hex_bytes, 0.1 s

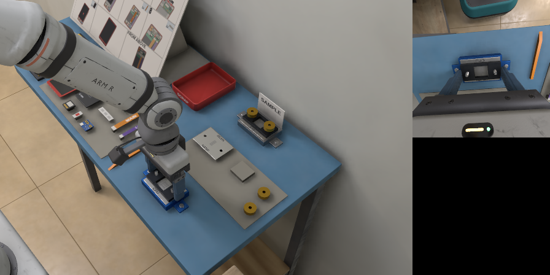R -83 761 531, 0 100 0, -64 0 77, 79. Camera 792, 0 76 65, 100 0 0

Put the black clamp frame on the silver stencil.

8097FD803800800800249
